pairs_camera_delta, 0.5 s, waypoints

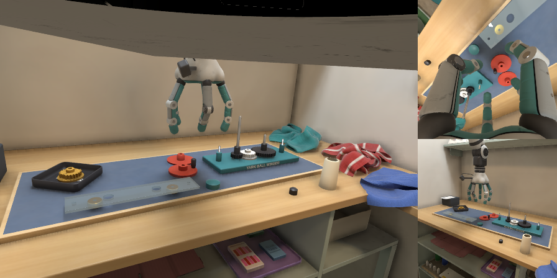R -25 -37 591, -5 96 28, -37 -28 89, 79, tips 0 -26 146, 56 -18 151, 33 46 149, -34 47 149, -57 -18 151. Camera 289, 5 -96 -27

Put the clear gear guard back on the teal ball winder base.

position x=-84 y=+53 z=-67 rotation rx=+0.1 ry=-4.6 rz=-1.4 grip=+14 thumb thumb_x=+0 thumb_y=+0 thumb_z=+0 index index_x=+11 index_y=-4 index_z=-2 middle middle_x=+7 middle_y=+9 middle_z=-2 ring ring_x=-7 ring_y=+9 ring_z=-2 little little_x=-10 little_y=-4 little_z=-2
